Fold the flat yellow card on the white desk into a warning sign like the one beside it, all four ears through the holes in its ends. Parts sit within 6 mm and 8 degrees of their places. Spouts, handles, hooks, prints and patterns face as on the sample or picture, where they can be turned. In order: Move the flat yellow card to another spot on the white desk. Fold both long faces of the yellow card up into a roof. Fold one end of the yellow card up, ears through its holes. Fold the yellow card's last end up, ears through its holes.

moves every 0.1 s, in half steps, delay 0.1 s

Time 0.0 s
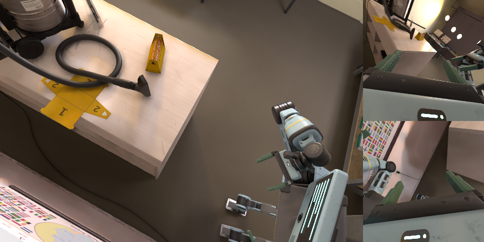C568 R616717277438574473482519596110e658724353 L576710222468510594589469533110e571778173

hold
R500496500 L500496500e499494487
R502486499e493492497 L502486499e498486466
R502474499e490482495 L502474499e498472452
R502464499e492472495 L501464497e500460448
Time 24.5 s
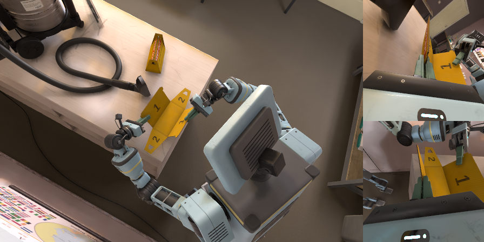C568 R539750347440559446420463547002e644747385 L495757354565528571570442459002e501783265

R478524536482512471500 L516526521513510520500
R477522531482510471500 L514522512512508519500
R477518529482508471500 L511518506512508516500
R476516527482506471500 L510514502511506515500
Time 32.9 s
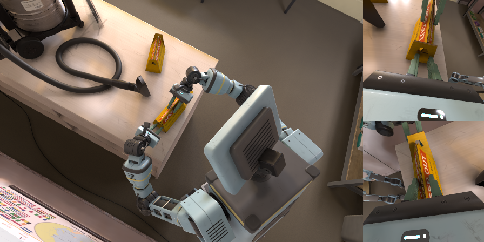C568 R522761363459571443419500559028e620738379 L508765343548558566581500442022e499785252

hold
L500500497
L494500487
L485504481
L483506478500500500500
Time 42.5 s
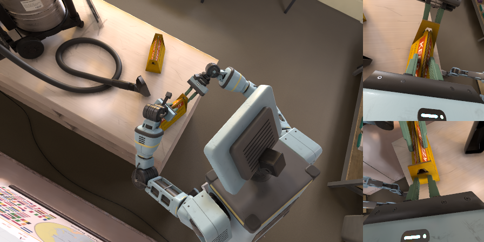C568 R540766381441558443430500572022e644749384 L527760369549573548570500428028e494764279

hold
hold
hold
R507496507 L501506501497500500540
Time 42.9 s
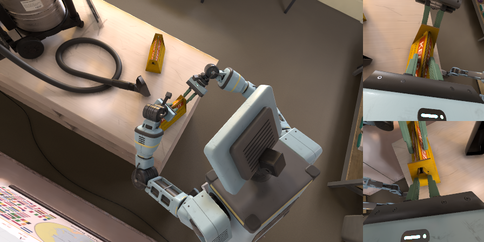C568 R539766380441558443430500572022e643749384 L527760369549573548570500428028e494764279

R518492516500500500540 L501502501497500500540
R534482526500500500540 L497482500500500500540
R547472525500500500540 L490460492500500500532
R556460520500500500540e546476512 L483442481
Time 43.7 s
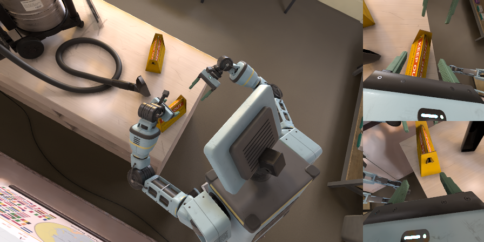C568 R555754386441558444431499572080e657744387 L522745361549573547570500428081e489757279

R542458481 L486464429500500500500e463480450
R526474487 L494480457
L499494487
hold
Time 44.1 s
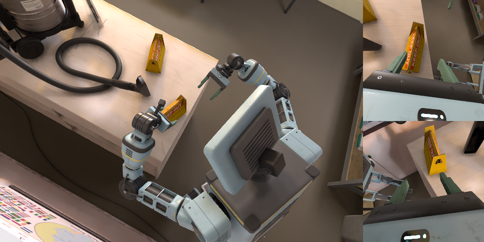C568 R564745383441558444431499572080e665741387 L519737347549573548570500429081e482754270

hold
hold
R501500499
hold
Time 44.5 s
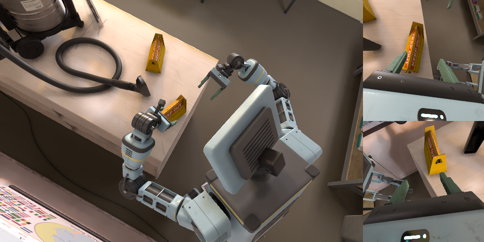C568 R564745383441558443430500572080e665741387 L519737347549573547570500428081e482753270

hold
hold
hold
hold
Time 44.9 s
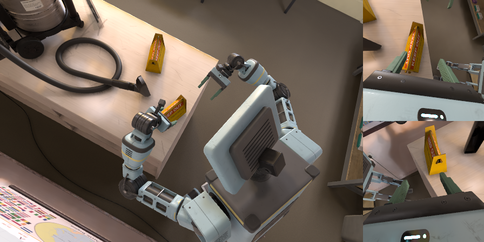C568 R564746383441558443430500572080e665741387 L519737347549573547570500428081e482753270

hold
hold
hold
hold
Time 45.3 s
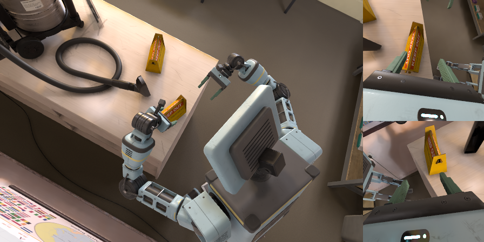C568 R564746383441558443430500572080e665741387 L519737347549573547570500428081e482753270

done
